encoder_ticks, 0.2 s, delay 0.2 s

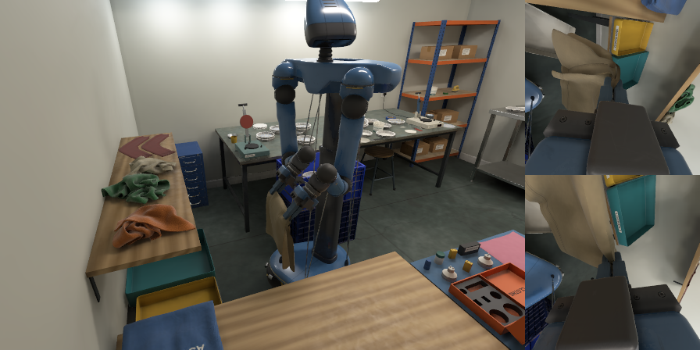R joints -56 22 102 -46 -112 -27, 464 91 1044, 58 -32 -75, 66 -35 67, 8. L joints 19 10 120 30 -97 55, 557 266 1044, 59 -32 -74, 66 -35 67, 7. Torso joints 722. Base. Camera 1248 899 1676, -60 -67 -44, -74 67 -2
1408,2301,3205,1530,779,1735,8,2269,2160,3413,2388,940,2676,7,722,0,0,2048

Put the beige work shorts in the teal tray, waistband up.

1407,2301,3206,1528,778,1735,5,2269,2159,3415,2388,941,2675,4,722,-1,-18,2034
